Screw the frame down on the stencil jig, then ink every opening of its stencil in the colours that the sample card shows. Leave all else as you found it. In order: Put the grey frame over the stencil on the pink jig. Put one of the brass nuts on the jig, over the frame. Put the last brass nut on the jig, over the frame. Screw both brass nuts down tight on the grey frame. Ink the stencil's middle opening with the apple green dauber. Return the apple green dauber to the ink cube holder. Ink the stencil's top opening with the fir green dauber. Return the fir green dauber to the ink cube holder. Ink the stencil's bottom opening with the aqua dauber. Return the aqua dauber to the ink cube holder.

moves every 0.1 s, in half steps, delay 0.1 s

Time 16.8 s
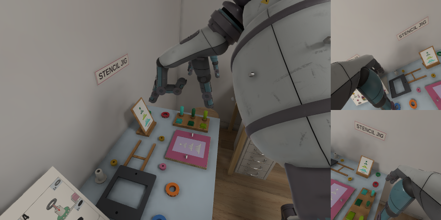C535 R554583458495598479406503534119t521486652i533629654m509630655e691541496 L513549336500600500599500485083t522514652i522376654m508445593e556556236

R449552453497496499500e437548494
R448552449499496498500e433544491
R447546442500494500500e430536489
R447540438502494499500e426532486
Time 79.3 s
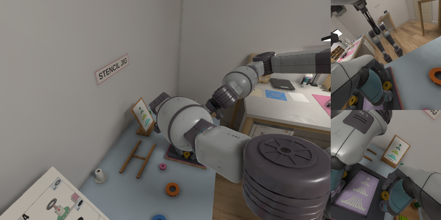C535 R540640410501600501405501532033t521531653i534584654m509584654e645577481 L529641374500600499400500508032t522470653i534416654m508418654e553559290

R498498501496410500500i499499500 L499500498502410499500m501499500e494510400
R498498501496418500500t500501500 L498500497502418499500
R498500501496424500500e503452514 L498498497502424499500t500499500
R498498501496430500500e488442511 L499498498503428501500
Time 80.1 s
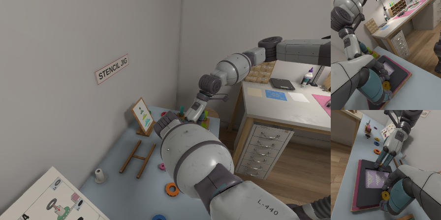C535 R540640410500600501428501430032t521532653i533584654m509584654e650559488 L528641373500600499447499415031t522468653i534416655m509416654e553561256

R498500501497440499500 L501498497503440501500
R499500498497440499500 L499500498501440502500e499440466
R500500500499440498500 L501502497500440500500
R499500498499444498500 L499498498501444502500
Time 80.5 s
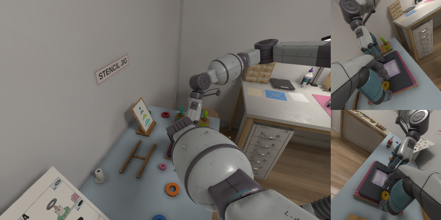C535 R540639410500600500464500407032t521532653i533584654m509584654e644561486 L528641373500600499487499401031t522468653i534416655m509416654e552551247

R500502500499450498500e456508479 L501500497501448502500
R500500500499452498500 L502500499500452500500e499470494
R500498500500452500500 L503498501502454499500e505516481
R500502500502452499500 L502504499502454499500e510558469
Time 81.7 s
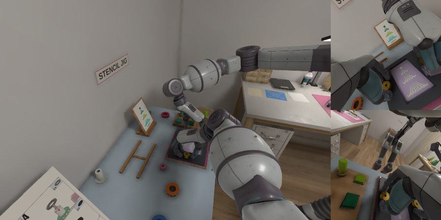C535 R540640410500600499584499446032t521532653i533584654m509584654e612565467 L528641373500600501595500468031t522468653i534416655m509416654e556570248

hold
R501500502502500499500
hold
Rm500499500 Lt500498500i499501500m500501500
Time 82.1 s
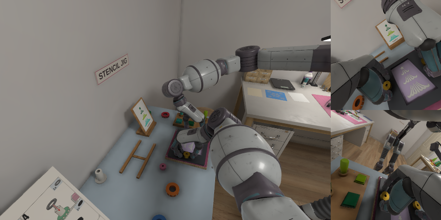C535 R540639410500600500585500447032t521532653i533584654m509584654e611565466 L528641373500600500595500470031t522468653i534416655m509416654e556569249

R500502500t500503500i500497500m500496500 L501502502500502500500t500495500i499505500m500505500
R502502499500502500500i500496500m500495500 L503502501500504500500t500495500i500505500
R502502499500504500500t500503500m500495500 Lt500500499i500505500m500505500
R500502500500504500500t500499500i500496500m500495500 L499500498500502500500t500501500i500501500m500505500
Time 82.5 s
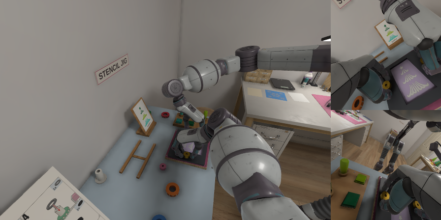C535 R540640410501600500584500447026t522534653i533581654m509580654e611565466 L528641373500600500595500468024t521465654i534420655m509421655e556569249

Rt500498500i500496500m500495500 L500502500500504500500t500496499i500503499m500501499
R500502500500506500500i500496500m500500499 L500502500499506498500t502482495i499509497m499507496
R500502500500536500500t500503500i500499500m500498499e524496519 L500502500499536498500t503472492i498514496m499511495
R499502503500576500500t501518496i499494498m499492497 L500502500500576500500
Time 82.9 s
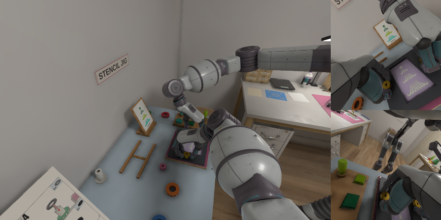C535 R540640410501600500582500442025t521532653i534577655m509577654e612565466 L528641373500600500593500464020t521463653i534421654m509423653e556569249

R499500503500594500500t503531490i498487495m499486494 L500500500502592499500e500448447
R501500502500588500500t504534487i498483494m499482492 L500502500502588499500t503473490i497515495m499511495
R501498502499580503500e570492548 L501502502502580499500t503470489i497518494m499513494e490436487
R501498502499572503500t504534487i497483494m499482492 L500500500503572496500t503467487i497519493m500515493e487428505
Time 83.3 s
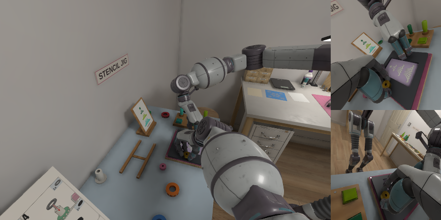C535 R540640410501600501535500406019t521537652i534576654m509576654e623565474 L528641373499600499555499417018t522462653i534421655m508424653e555560241

R501498502499564503500 L500500500501562497500
R501498502498556501500 L501500502502554499500
R500498500498554501500 L503500501502552499500
R500500500499554503500e544476526 L503500501501554497500e496508518
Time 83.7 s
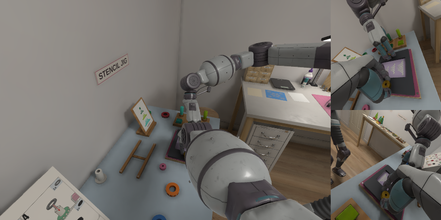C535 R540640410501600500491500400019t521537652i534576654m509576654e635563481 L528641373499600500515500401018t521461653i534422654m509424653e553550242

R501498502501558502500 L503500501499558498500
R501498502501562502500t503530489i498485495m499484493 L504500503500562500500
R501500502501564502500t504533487i497483494m499482492 L504500503500564500500e499546535
R501500502501564502500 L505500502499564498500
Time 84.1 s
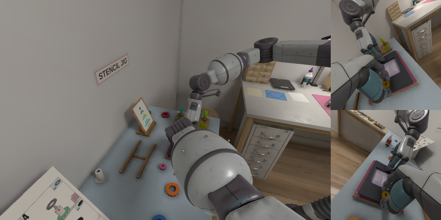C535 R540640410501600501451501413019t522537653i534576654m509576654e643559486 L528641373500600500474500403018t521461653i534422654m509424653e553555246

R503500501500562500500 L505500502499564498500
R503500501500560500500t503534487e528504509 L505500502499564498500e495520560
R502500499501560502500e530528504 L505500502498562501500
R503500498501564502500e529550498 L505500502498564501500
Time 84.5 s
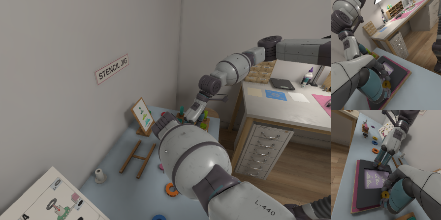C535 R540640410501600500419501442019t522537653i534576654m509575654e649558488 L528641373500600501435501424018t520462653i534422654m509424653e553561256

R503500498503570501500e523562492 L505500502497570499500t505466486m499514494
R502500499503572501500 L505500502497574499500
R503500501503578501500 L505500502497578499500
R503500501503586501500 L506500499498586501500e502490598
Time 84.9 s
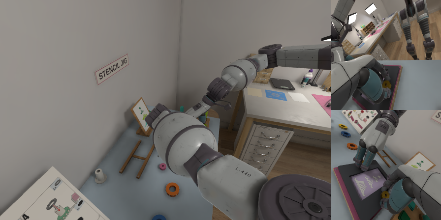C535 R540640410501600499401501487019t522537653i533576654m509575654e654568487 L528641373500600501407501464018t521462653i534422654m508425653e552562271

R503500501503592501500 L504500500497594502500
R503500501503602498500 L505500502497604502500e507476602
R503500501503606498500 L505500502496606500500
R502500499505576497500 L504500500496574500500
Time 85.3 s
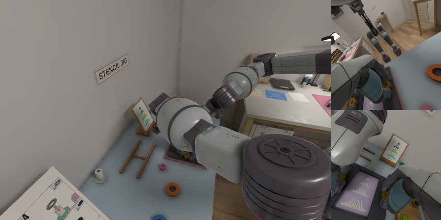C535 R540640410500600498415501552019t522537653i534576654m509575654e646578481 L528641374500600502405500531018t521462653i534423654m508425653e553560290

R502500499505534497500 L504498500497532502500m500512495
L503498498497508502500
R503500501502500499500t502532488i498484494m499484492
Rt500525491i498487495m499487494
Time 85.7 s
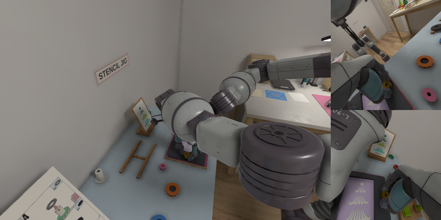C535 R540640410500600500430500571019t522537653i534576654m509575654e639585475 L528641374501600501415500553018t522462653i534422654m509425653e554558297

Rt500519494i498491497m499490496 Lt502472490i497515495m500509496
Rt500507498i499497499m500496498 L503500498498498501500t501489497i499506498m500504498
R501498502500498500500t500501500i499500500m501500500 L503498498t500501500i500499500m499500500
R501498502500496500500t500499500i500501500m500501500 L502498499498496501500m500499500
R503498501500496500500 Li500499500
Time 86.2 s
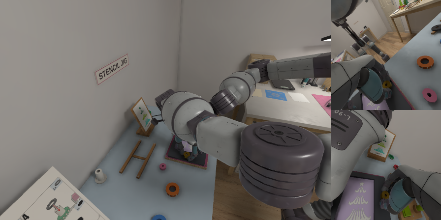C535 R540640411500600500430500571021t523535653i534577654m509576654e639585475 L529641374501600500415500552020t523464653i535422654m508425653e554558297

R502498499500496500500i500501500m500501500e500490504 L501498497498496501500t500499500i500499500m500498500
R500498500500492500500t500499500i500502500m500502500 L501498497500492500500t500501500i500497500m500497500
R500498500499456498500t499496500i500505500m500507500 L499498498500456500500t499503499i499495500m500494500e495504471
R499500498499414498500 L499500498498414501500i499497500m500494501
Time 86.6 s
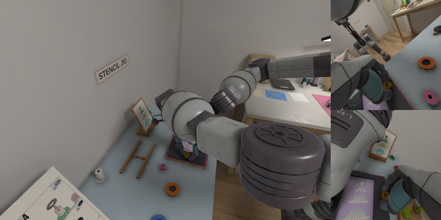C535 R540640411500600500427500568025t523533653i534579654m509578654e639583476 L529641374500600500413500549025t522467653i535419654m508423653e554558297

R501500502498396501500t499499500i500503500 L498498497498396501500t499501500e490516409
R502500499497400502500t499501500 L500500496500398500500
R500498500496408500500 L498498497502406499500e496510395
R498498501496416500500 L498502497503416498500t500499500m501499500
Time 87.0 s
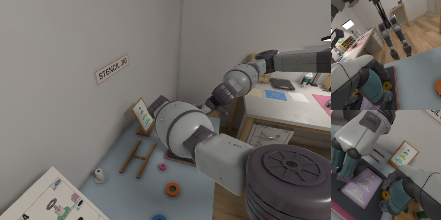C535 R540640410501600502401501511033t522531653i534584654m509584654e651574485 L529641374499600499401499487031t521469653i534416654m508417654e552561282

R498498501494424501500e509454516 L496498497503424501500
R498500501496428500500e492444511 L499500498503428501500e504500413
R498498501496432500500e479442507 L499498498503432501500
R497496502496436500500 L499498498503436501500
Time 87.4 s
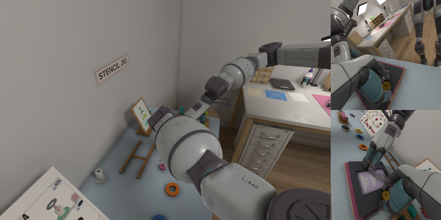C535 R540640410501600501410501456032t521532653i534584654m509584654e653564488 L528641373500600499423499436031t521468653i534416654m509416654e552562264

R499500503497438499500 L501502497502436499500e506488433
R498500501497440499500 L499500498502438499500e502466442
R498500501497440499500 L499498498503438501500
R499498498497440499500e461510483 L499498498501440502500e499444462
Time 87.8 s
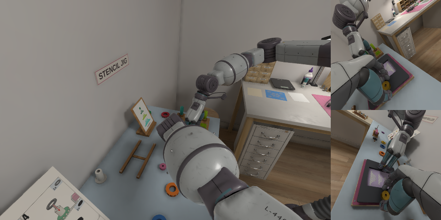C535 R540640410500600501438501422032t521532653i534584654m509584654e648560488 L528641373500600499458499409031t522468653i534416654m509416654e553558251

R499500498499438498500 L501500497501440502500
R497498499499442498500 L499498498501442502500e496428489
R499502498499448498500 L502500499502448499500
R499500498500452500500 L502498499502452499500e498460497
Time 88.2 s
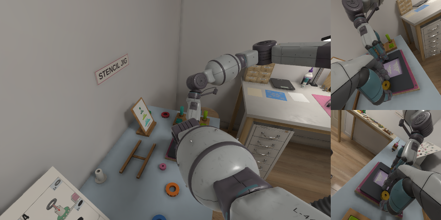C535 R540640410500600500476500403032t521532653i534584654m509584654e640563484 L528641373500600499500499400031t522468653i534416654m509416654e552545246

R499500498500452500500 L502502499500454500500e504504486
R499498498499452498500 L503500501501454502500e509542475
R499498498501446497500 L501500502501446502500e516586471
R499502498501432497500 L500502500498432501500e522620474
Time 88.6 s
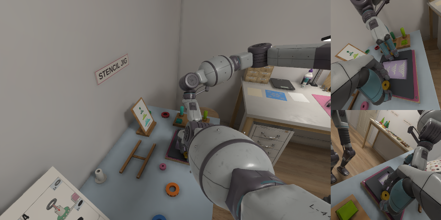C535 R540639410499600499510499400032t521532653i534584654m509584654e632565480 L528641373501600500533499406031t522468653i534416654m509416654e553544244

R497500499502420499500 L497500499498420501500
R499498498500410500500e422498450 L496498497499408503500
R500500500502400499500 L498498501499400503500
R500500500502416499500 L501500502499418503500
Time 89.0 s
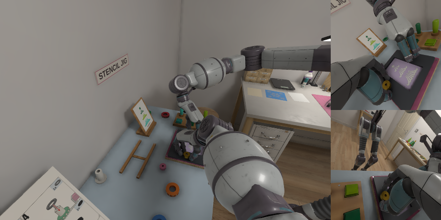C535 R540640410499600499560500420032t521532653i534584654m509584654e619566472 L528641372501600500577499436031t522468653i534416654m509416654e556564242

R499500498503456496500 L501500502497456504500
hold
R500500500502500499500 L502500499498498501500
hold
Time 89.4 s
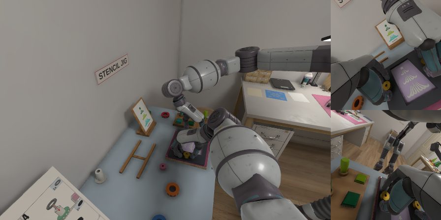C535 R540640410501600499585499447032t521532653i534584654m509584654e611566466 L528641373500600500595500469031t522468653i534416654m509416654e556570249

R500500500
hold
hold
hold
L500498500
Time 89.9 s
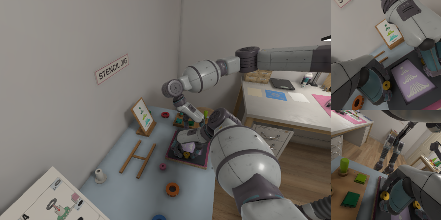C535 R540640410501600500585499447032t521532653i534584654m509584654e611566466 L528641373500600500595500469031t522468653i534416654m509416654e556571249

hold
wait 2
Rt500501500i500499500m500498500 L500502500500502500500t500499500i500501500m500502500
R500500500500502500500t500504500i500495500m500495500 Lt500496500i500505500m500505500
R500502500t500504500 L500502500500504500500e498492501
